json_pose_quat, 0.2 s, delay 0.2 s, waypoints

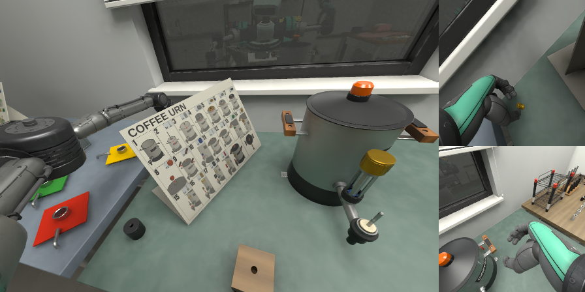R 500 -320 1090, 44 47 -77, 64 -76 -11, 34, tips 15 22 124, 24 71 125, 6 72 125, -10 40 66, -21 39 60. L 739 412 787, 4 1 -100, -99 13 -3, 29, tips 15 -25 124, 24 -69 126, 7 -69 125, -10 -40 66, -21 -39 60. Base. Head 20 24. Camera 207 32 1181, 71 31 -63, 33 -94 -9
{"right": {"position": [0.500, -0.320, 1.090], "rotation": [0.164, -0.890, -0.302, -0.300], "gripper": 0.034, "thumb": [0.015, 0.022, 0.124], "index": [0.024, 0.071, 0.125], "middle": [0.006, 0.072, 0.125], "ring": [-0.010, 0.040, 0.066], "little": [-0.021, 0.039, 0.060]}, "left": {"position": [0.739, 0.412, 0.787], "rotation": [0.016, -0.658, 0.752, -0.008], "gripper": 0.029, "thumb": [0.015, -0.025, 0.124], "index": [0.024, -0.069, 0.126], "middle": [0.007, -0.069, 0.125], "ring": [-0.010, -0.040, 0.066], "little": [-0.021, -0.039, 0.060]}, "base": [0.000, 0.000, 0.000], "head": [0.348, 0.426]}

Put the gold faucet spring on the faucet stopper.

{"right": {"rotation": [0.171, -0.888, -0.305, -0.298]}, "left": {"position": [0.737, 0.409, 0.767], "rotation": [0.017, -0.659, 0.752, -0.008], "gripper": 0.024, "thumb": [0.015, -0.027, 0.124], "index": [0.023, -0.066, 0.125], "middle": [0.007, -0.067, 0.125]}, "base": [0.000, 0.000, 0.001], "head": [0.330, 0.435]}
